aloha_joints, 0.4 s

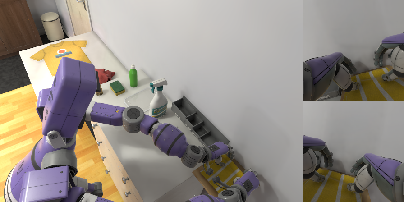R joints 113 33 -90 42 131 -30 -24, 777 -203 1049, 30 44 -84, 89 17 41, 33, tips 15 23 124, 23 70 125, 6 70 125, -10 40 66. L joints 113 -15 -93 37 27 -64 103, 746 -116 1047, 52 -13 -85, -79 -46 -41, 32, tips 15 -23 124, 23 -70 126, 6 -70 125, -10 -40 66. Torso joints 434. Base. Camera 295 -513 1955, 15 66 -74, 98 -20 2
[1.970, -0.263, -1.624, 0.643, 0.466, -1.116, 1.799, 0.33, 0.015, -0.023, 0.124, 0.023, -0.070, 0.126, 0.006, -0.070, 0.125, -0.010, -0.040, 0.066, 1.964, 0.577, -1.577, 0.740, 2.279, -0.519, -0.418, 0.34, 0.015, 0.023, 0.124, 0.023, 0.070, 0.125, 0.006, 0.070, 0.125, -0.010, 0.040, 0.066, 0.434, 0.000, 0.000, 0.000]

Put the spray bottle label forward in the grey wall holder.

[2.052, -0.186, -1.537, 0.800, 0.532, -1.229, 1.734, 0.33, 0.015, -0.023, 0.124, 0.024, -0.071, 0.126, 0.006, -0.070, 0.125, -0.010, -0.040, 0.066, 2.015, 0.595, -1.601, 0.775, 2.247, -0.535, -0.351, 0.34, 0.015, 0.023, 0.124, 0.024, 0.070, 0.126, 0.006, 0.071, 0.126, -0.010, 0.040, 0.065, 0.434, 0.000, 0.000, 0.000]
